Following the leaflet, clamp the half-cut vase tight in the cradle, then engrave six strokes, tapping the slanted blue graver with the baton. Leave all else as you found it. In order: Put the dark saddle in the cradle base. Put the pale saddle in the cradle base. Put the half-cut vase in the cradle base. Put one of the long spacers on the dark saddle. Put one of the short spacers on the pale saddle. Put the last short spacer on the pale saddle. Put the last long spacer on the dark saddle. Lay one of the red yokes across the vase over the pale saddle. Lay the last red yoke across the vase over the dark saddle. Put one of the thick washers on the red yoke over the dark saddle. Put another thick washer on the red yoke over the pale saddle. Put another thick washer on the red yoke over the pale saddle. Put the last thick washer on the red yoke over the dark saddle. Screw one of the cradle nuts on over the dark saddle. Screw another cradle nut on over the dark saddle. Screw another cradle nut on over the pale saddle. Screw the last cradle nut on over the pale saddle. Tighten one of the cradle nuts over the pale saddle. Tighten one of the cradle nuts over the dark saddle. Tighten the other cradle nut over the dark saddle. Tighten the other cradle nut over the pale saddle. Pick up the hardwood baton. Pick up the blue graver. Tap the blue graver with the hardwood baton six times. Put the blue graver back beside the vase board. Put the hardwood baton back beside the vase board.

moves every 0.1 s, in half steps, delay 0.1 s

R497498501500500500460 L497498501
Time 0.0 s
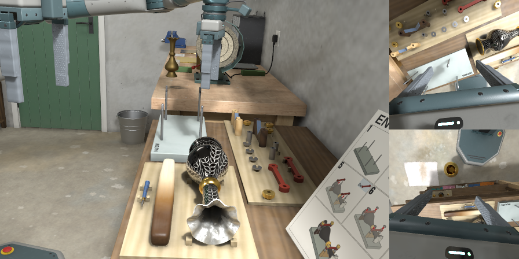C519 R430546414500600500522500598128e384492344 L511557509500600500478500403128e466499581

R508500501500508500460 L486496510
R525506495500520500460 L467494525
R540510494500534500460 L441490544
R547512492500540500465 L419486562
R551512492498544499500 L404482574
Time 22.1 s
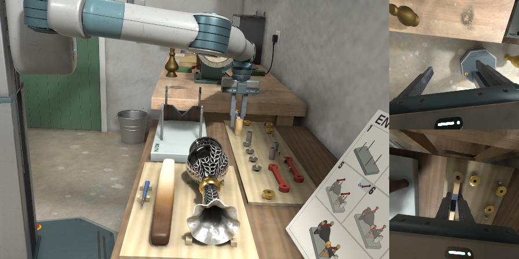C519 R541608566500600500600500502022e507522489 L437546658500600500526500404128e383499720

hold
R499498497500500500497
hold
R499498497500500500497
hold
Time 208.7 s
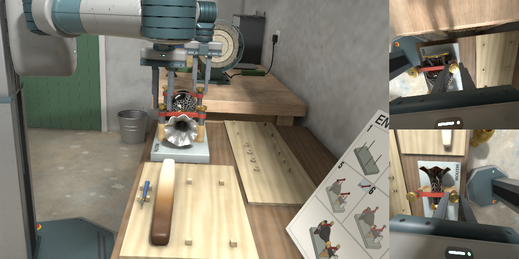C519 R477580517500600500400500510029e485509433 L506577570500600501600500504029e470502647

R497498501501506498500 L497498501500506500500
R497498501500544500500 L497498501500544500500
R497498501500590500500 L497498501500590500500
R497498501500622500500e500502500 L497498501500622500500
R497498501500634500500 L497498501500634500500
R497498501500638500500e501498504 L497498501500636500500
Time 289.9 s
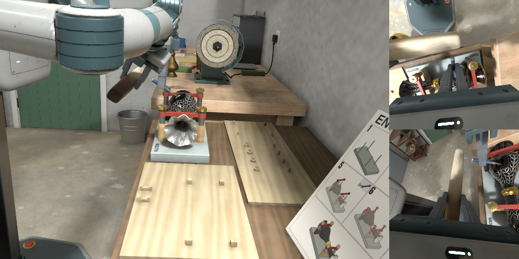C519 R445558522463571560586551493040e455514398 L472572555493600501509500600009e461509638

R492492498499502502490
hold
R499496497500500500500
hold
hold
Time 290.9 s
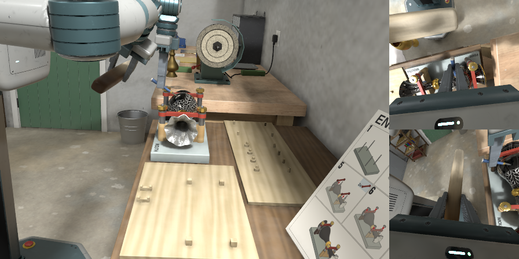C519 R443557523463571560586551492040e455513398 L472572556493600501509500600009e461509638

R496494507 L495492509
R496494505497498501500 L498500508
R497494503497498501500 L501504504502500501500
R497494501
R511502499
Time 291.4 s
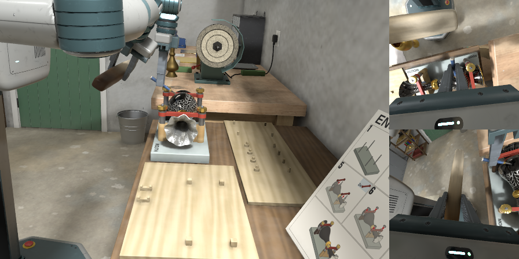C519 R442556524462572558586551492040e457512401 L472572557492600501509500600009e460509639

R574540493e504532508 L498498499500500500500
R647584487
R644586484
R525516495
R396436508497508497490
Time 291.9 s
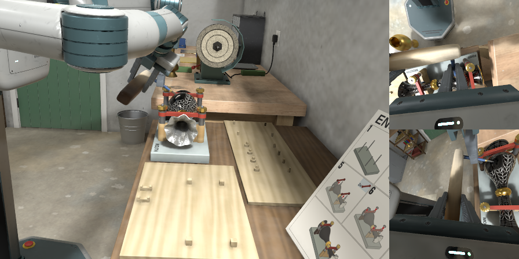C519 R461567523459570558585552497043e458522404 L473572557492600501509500600009e460509640

R351408510496508494490
R389436504497506497490e492436485
R454474498500502500490
R490494497499502502490 L503500497
hold
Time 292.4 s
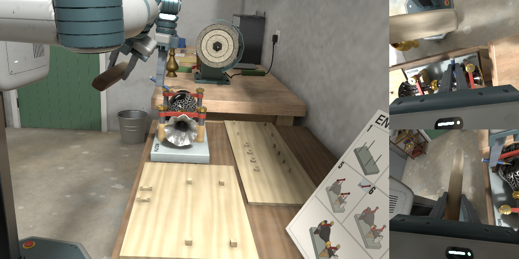C519 R442556524463573558586550492040e456511401 L471572557492600501509500600009e460509639

hold
hold
hold
hold
hold
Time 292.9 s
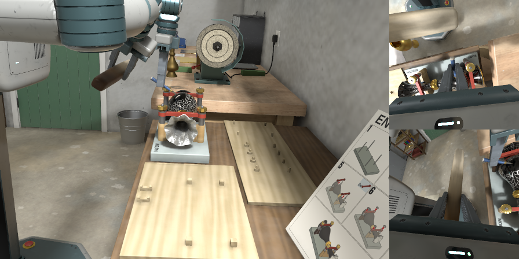C519 R442556524463573558586551492040e457510401 L472572557492600501509500600009e460509639

hold
R497496501 L494492500499500502500
R497494503500498500500 L491486503
R498494506 L491488508501500503500
R498494506497498501500 L495494509501500503500
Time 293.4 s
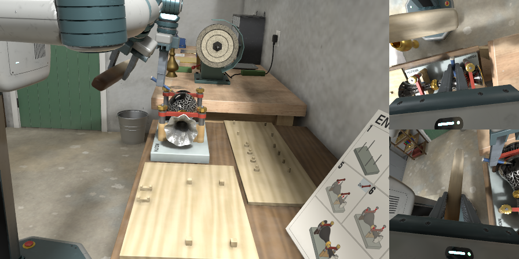C519 R442556525462573557586551492040e457510402 L471570558490600501509500600009e459509640

R498494506 L499500508501500503500
R498494506 L501504504
R497496503 L501504503
R509504499
R574542493
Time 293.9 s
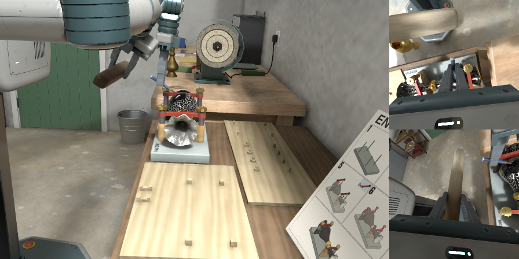C519 R442556526462573556586551492040e458510404 L472571559489599501509500600009e459509641

R648584485
R646586485500500500500 L499498497
R525516494e502510507
R394438507497506497460
R351408510
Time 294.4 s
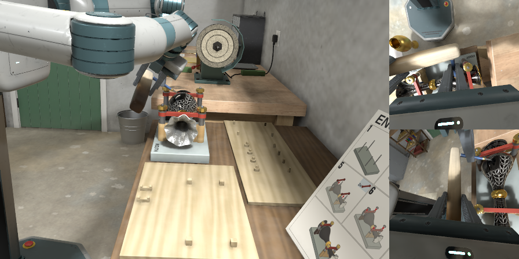C519 R456563525459572556585552495040e459517406 L472571559489599501509500600009e459508641

R389436504
hold
hold
hold
hold
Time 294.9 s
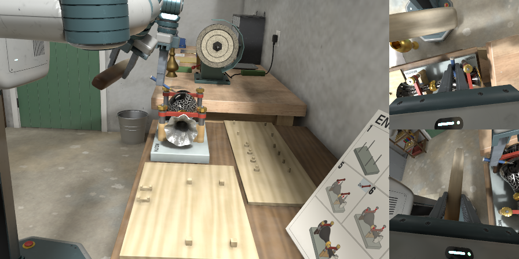C519 R443556526461573556586551492040e458510404 L472572559489599501509500600009e459509641

R494496500
hold
hold
hold
L497498497
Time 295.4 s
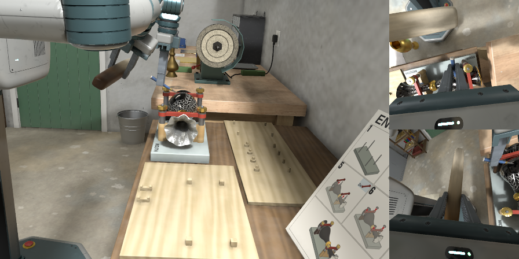C519 R442556526462573556586551492040e458510404 L472571559489599501509500600009e459508641

R496500492 L493498489499500502500
R494502487 L488496479501500504500
R493504483503502499500 L487500475501500504500
R494504481 L492506474501500504500
R495504482504502501500 L497510484
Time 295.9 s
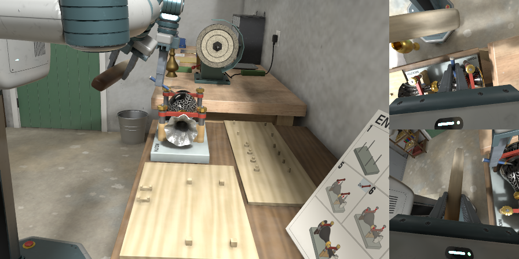C519 R442556525462573557586551492040e457511402 L470571556487599501509500600009e461509638

R494504485 L500508494
R495502490502500501500 L500504500
R508508494
R575542491
R648586485e508566520
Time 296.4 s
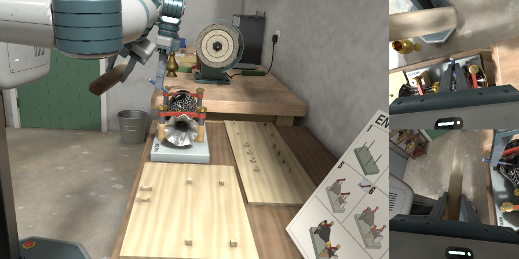C519 R444559522462572558586551493040e456514400 L470573555486599501509500600009e462510637

R646584485
R525516495
R396434508 L494496498
R351408510
R391436504
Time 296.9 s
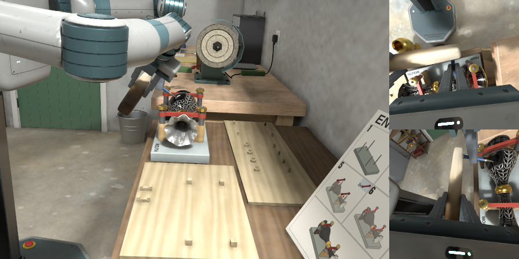C519 R450563522461571558585552494040e456515400 L471573555486599501509500600009e462510637

L498498499
hold
hold
hold
hold
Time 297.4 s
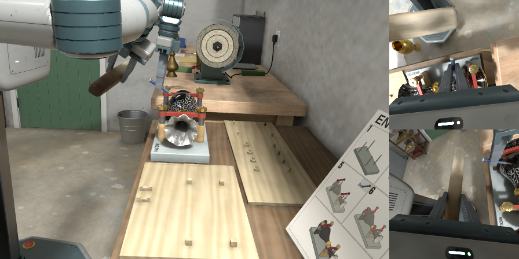C519 R442558522462572558586551492040e456513399 L471574555486599501509500600009e462510637

hold
R494496498 L496496499
R494496498 L496496499
hold
R496496499
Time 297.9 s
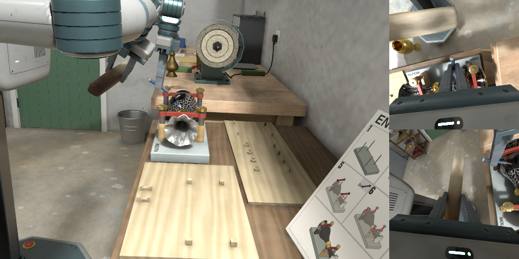C519 R441558522462572558586551493040e456512399 L470573555486599501509500600009e462510637

hold
R498496499
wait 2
R497496501 L494492500
R497494503498500499500 L491488503
R496494505 L490488505499500502500
R494494506498498499500 L493494508
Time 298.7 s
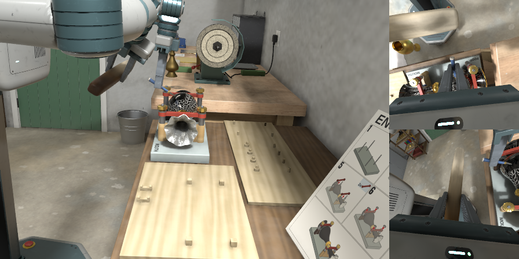C519 R441557523462573558586551492040e456511400 L470572556486599501509500600009e461509638

R496494507497498501500 L498500508501500503500
R496494505 L502504507
hold
R513506498
R580544493
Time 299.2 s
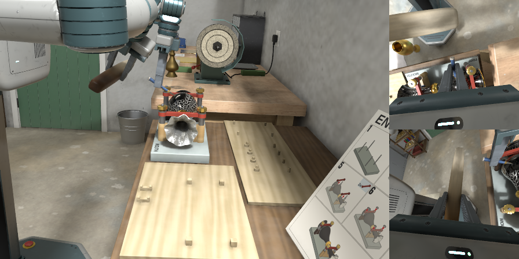C519 R441557524461573556586551492040e457511402 L470573557485599501509500600009e460510639

R654588485e508572520
R637580486
R512508496
R384430508
R351410510
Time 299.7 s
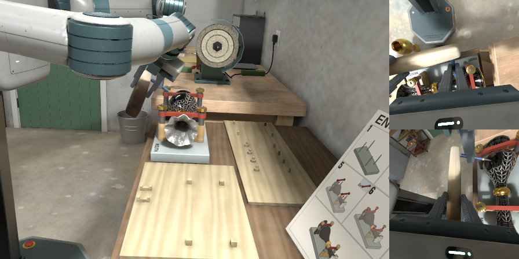C519 R457566523459572556585553496040e458518404 L471573557485599501509500600009e460510639

R396440504
hold
hold
hold
hold
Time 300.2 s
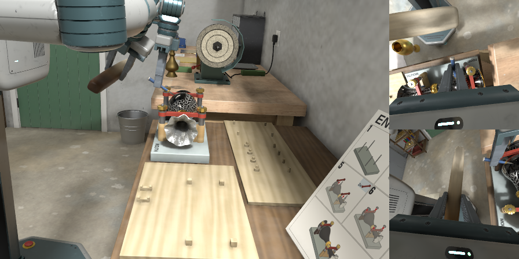C519 R441557524461573556586551492040e457511402 L470573557485599501509500600009e460510639

L494496498
hold
R497496501 L494494500
R498496506 L493488502
R498496508 L492488506499500502500
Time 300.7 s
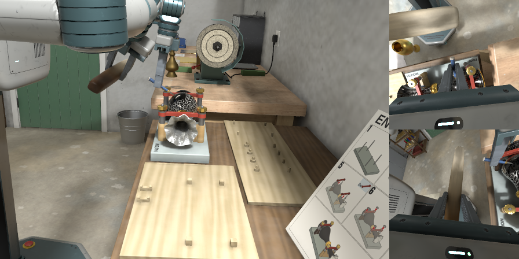C519 R440557525461573556586551492040e457511403 L469572557485599501509500600009e460510639

R495494509 L493492508
R496494507 L498498508
L501502504
L502504501
R499498497 L500502500
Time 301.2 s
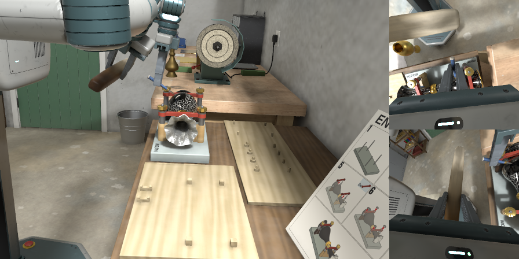C519 R440556526461573556586551492040e458510404 L469572559484599501509500600009e459510640

R555530493e501524503
R633576487 Le503494497
R661594483500500500500
R553532492
R414448505
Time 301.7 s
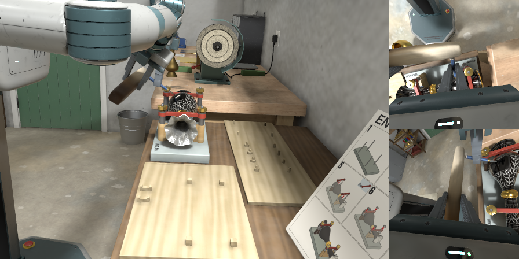C519 R459567525459572556585552496042e459521407 L470572559485599501508500600009e459510641

R351410510
R382430506 L492496499502500501500
R446468499
hold
hold
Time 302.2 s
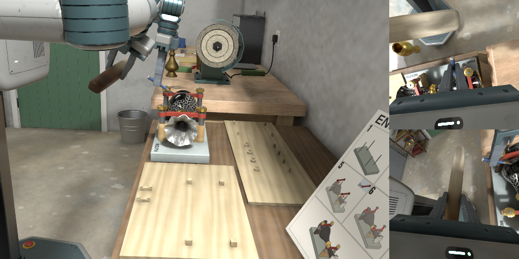C519 R440556526462574556586551492040e458510404 L469572559484599502509500600009e459510640

hold
hold
hold
R504478493501500509500 L497484495499500504500
R517458487505502518500 L501472490499500508500
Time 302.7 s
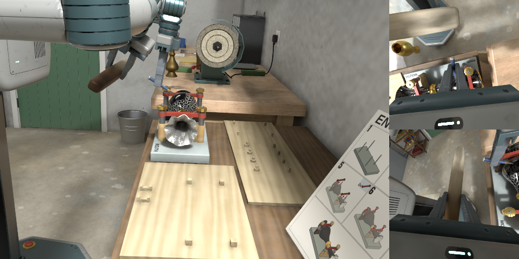C519 R440556526461573556586551492040e458510404 L469572559483599502509500600009e459510640

R527436482508504528500 L508458484501500515500
R528428478509504530500 L513454479502500520500
R523436480508504528500 L512460483503500518500
R518450485506502521500 L509470486502500513500e518482477
R509470492 L502482492e511488485
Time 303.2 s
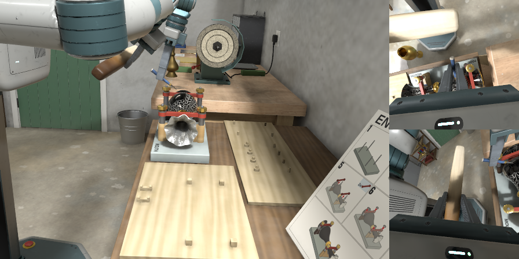C519 R446544522450562560574567493040e457514401 L472564556472596502509500600009e464507635

hold
hold
hold
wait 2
R499498497 L500498500
R499500497 L501500498
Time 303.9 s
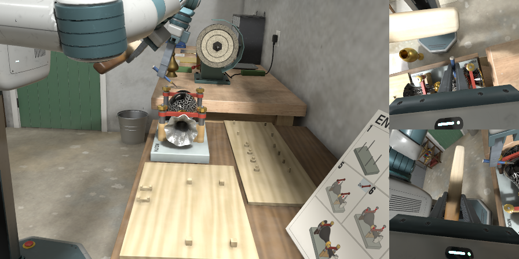C519 R447541522448560561572569494040e457514401 L472563556470595503509500600009e464506634

hold
hold
hold
R496506499497498497500 L497512497499500502500
R492518498493496496500 L497526495501500504500
R490526499490492492500 L498534493
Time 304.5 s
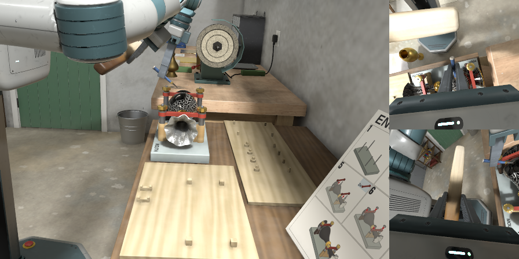C519 R447543522448561560573568494040e457513402 L472564555470595503509500600009e465507633

R490530499490492492500 L500532494
R492526499490492491500e510486522 L501524498
R490522499492492493500e508486520 L501516503500500500500
hold
R508512496
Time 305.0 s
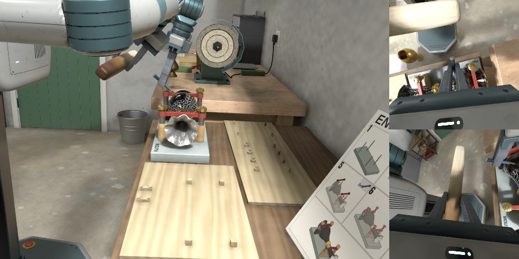C519 R445549522448568552577564493040e459511406 L473570555468595503509500600009e465510633

R566554492
R631606486
R669638484
R587572491
R463472503e496474488
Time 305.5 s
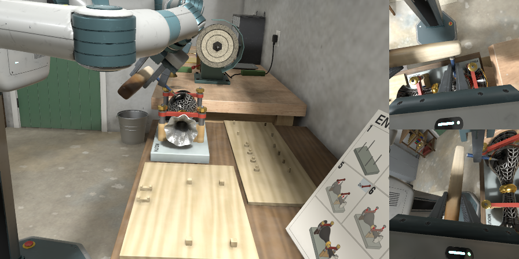C519 R465565520445566551576565497044e461525412 L474571555469595503509500600009e465510633

R358382510494510494500e487408456
R348376509
R398424502
R461468498 L501500498
hold
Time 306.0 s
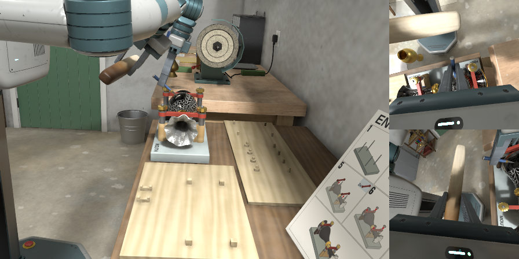C519 R445550522449569552578562493040e459511405 L473570555468595503509500600009e465510633

L501500498
hold
L494496498500500500500
hold
R496496499
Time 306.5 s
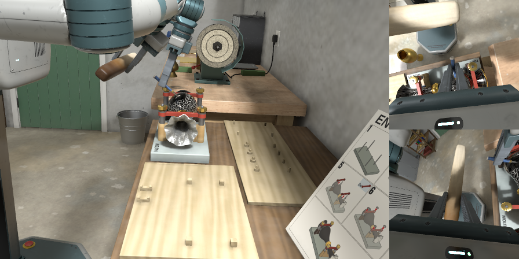C519 R445549522449569552577563493040e459511405 L473571555468595503509500600009e465510633

R496494499
L498498499
hold
R496496499
hold
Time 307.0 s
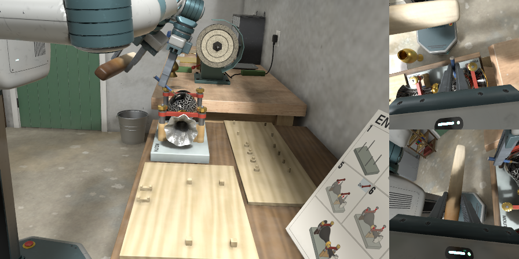C519 R445549522449569552577563493040e459511405 L473571555468595503509500600009e465510633

hold
R497496501 L494490498
R497496503497498501500 L492486499501500503500
R496494505 L492484504
R496494505 L493486508501500504500
R496494507
R496494505500498500500
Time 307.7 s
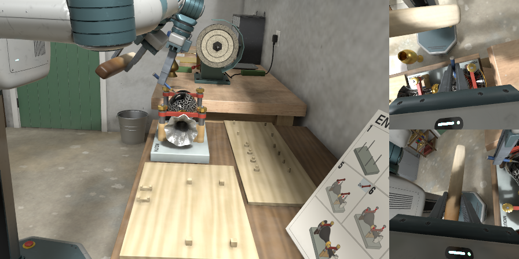C519 R445549523448569550577563493040e460510408 L472569556466594503509500600009e465509634

R497494503
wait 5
R499498497
hold
hold
L498500499
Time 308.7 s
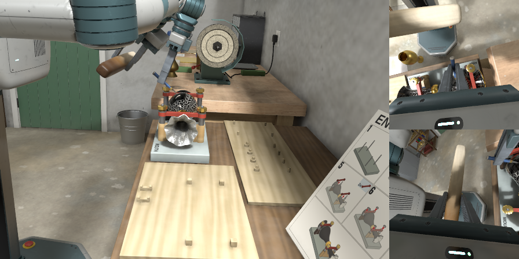C519 R445548524448569550577563493040e460510409 L472568557466594503509500600009e465509634

L499504502
L501506503
L501506503
hold
R509506497
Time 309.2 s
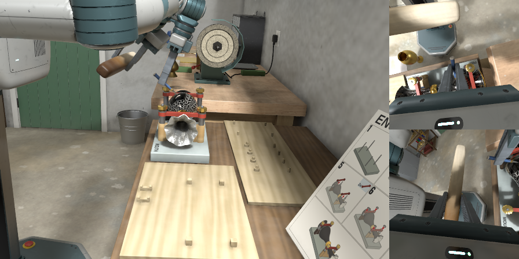C519 R445548524448569550577563493040e460510409 L473570557466594503509500600009e464510634

R566550492
R630604488
R670638482
R588574489e508544526
R462472500497504497500e497472489
